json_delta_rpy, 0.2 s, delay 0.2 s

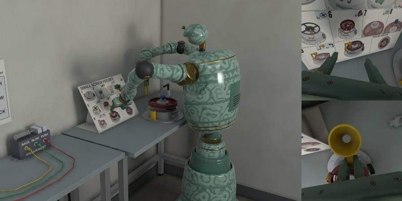R 517 -41 191, -1 -1 -100, -1 -100 1, 11. L 478 340 124, 65 -33 -68, -45 -89 -1, 70. Base. Camera -765 1918 784, 51 -81 -29, -84 -54 0

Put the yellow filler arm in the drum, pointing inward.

{"right": {"position": {"x": -11.7, "y": 17.9, "z": 1.2}, "rotation": {"roll": -0.1, "pitch": 0.0, "yaw": -8.0}, "grip": 0.00}}
